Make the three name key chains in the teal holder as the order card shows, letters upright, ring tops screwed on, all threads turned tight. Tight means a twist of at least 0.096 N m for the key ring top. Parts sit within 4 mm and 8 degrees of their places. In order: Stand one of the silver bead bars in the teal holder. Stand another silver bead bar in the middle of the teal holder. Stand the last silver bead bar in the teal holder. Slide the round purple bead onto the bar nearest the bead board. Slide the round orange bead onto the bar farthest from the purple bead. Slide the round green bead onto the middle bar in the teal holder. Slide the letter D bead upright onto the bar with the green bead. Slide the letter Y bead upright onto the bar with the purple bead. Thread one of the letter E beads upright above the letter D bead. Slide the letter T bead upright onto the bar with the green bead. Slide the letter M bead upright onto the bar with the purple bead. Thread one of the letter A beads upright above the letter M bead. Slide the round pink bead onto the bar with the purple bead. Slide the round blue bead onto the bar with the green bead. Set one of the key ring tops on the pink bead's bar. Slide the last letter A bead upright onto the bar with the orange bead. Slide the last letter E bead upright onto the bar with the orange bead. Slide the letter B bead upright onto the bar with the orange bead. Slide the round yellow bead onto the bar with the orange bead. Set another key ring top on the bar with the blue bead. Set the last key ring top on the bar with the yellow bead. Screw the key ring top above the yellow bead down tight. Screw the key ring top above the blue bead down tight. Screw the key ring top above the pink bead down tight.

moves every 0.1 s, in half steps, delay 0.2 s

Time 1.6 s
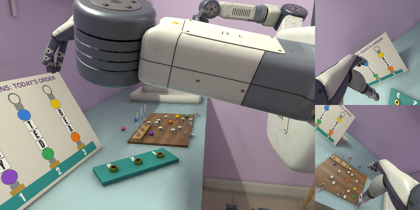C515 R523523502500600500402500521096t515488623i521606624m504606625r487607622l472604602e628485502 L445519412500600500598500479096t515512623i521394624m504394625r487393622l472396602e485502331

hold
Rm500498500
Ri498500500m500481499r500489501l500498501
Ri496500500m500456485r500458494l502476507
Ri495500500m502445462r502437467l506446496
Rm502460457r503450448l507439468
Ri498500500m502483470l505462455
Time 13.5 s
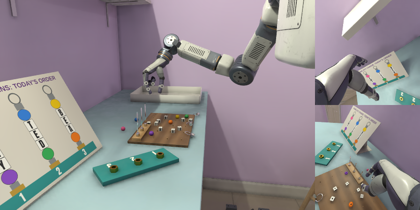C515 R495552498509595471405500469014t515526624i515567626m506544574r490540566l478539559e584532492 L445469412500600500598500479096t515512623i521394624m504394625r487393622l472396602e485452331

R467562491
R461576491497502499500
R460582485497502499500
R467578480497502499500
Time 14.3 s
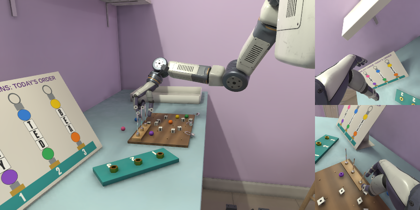C515 R484577492510594467404500471013t515527624i515567626m506544574r490540566l478539559e575537484 L445469412500600500598500479096t515512623i521394624m504394625r487393622l472396602e485452331

hold
hold
hold
hold
hold
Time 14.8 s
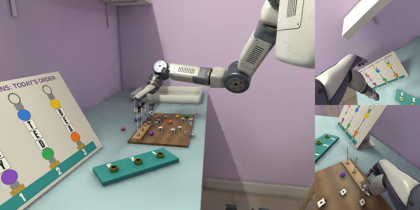C515 R484579491510594467404500471013t515527624i515567626m506544574r490540566l478539559e575538483 L445469412500600500598500479096t515512623i521394624m504394625r487393622l472396602e485452331

R502512499500504500500
R503524497500506500500
R504528494
R502522495500502500500t500505500i500495500
R501514496
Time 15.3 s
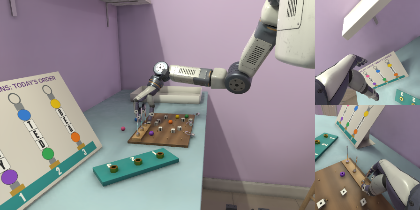C515 R485581491509594467404500473013t515527624i515567626m506544574r490540566l478539559e576539482 L445469412500600500598500479096t515512623i521394624m504394625r487393622l472396602e485452331

R501508497t500505500i500494500
Rt500505500i501494500
Rt500505500i501494500
Rt500506500i501494500
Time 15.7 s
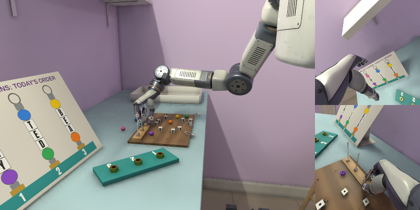C515 R485584490509594467403500474007t515531625i515562626m506544574r490540566l478539559e577539481 L445469412500600500598500479096t515512623i521394624m504394625r487393622l472396602e485452331

Rt500506500i500499500
R499502498t500505498i500495498
R499490498t500510496i501490496m500500498r500500498l500500499
R500472500t501513495i503485494m500500497r500500497l501500497
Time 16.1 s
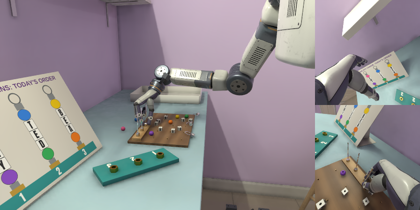C515 R485584490509594467403500474002t515534626i516558627m506544574r490540566l478539559e577539481 L445469412500600500598500479096t515512623i521394624m504394625r487393622l472396602e485452331

R500452500500498500500t501510497i502489497m500500497
R501436496t501506498i501493498m500500497r500500497l501501497
R503416484500494500500m500500497r500500497
R506406470500492500500m500500497l500501498
